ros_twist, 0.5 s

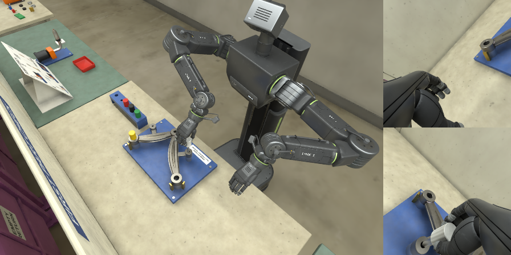R 490 77 162, 1 -2 -100, 99 15 1, 22, tips 13 20 104, 18 55 106, 4 55 106, -10 48 102, -23 75 92. L 439 349 180, 0 0 -100, -100 -1 0, 52, tips 13 -7 105, 18 -71 106, 3 -72 106, -10 -72 102, -23 -74 92. Base. Camera 804 594 991, -35 -53 -77, -84 55 -1

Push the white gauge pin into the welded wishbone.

right_twist: {linear: {x: 0.000, y: 0.001, z: -0.058}, angular: {x: 0.00, y: 0.00, z: 0.00}}
right_gripper: {position: 0.007}
right_thumb: {thumb_x: 0.000, thumb_y: 0.000, thumb_z: 0.000}
right_index: {index_x: 0.000, index_y: 0.000, index_z: 0.000}
right_middle: {middle_x: 0.000, middle_y: 0.000, middle_z: 0.000}
right_ring: {ring_x: 0.000, ring_y: 0.000, ring_z: 0.000}
right_little: {little_x: 0.000, little_y: 0.000, little_z: 0.000}
left_twist: {linear: {x: 0.000, y: 0.000, z: 0.000}, angular: {x: 0.00, y: 0.00, z: 0.00}}
left_gripper: {position: 0.052}
left_thumb: {thumb_x: 0.000, thumb_y: 0.000, thumb_z: 0.000}
left_index: {index_x: 0.000, index_y: 0.000, index_z: 0.000}
left_middle: {middle_x: 0.000, middle_y: 0.000, middle_z: 0.000}
left_ring: {ring_x: 0.000, ring_y: 0.000, ring_z: 0.000}
left_little: {little_x: 0.000, little_y: 0.000, little_z: 0.000}
cmd_vel: {linear: {x: 0.000, y: 0.000}, angular: {z: 0.000}}
